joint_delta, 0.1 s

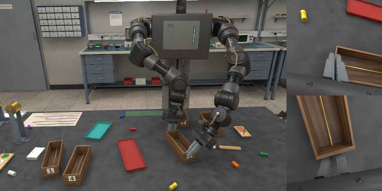R joints 78 -3 -120 79 -66 -19 -28, 510 -55 24, 21 -14 -97, 37 -91 21, 11. L joints 70 5 -112 38 -20 23 -109, 699 18 46, 26 -62 -74, -93 -38 0, 3. Torso joints 831. Base. Camera 1492 -102 635, -92 -9 -37, -9 100 -2

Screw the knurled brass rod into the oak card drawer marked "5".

R475680558544721638334489 L501498498495499508497498 B500500500
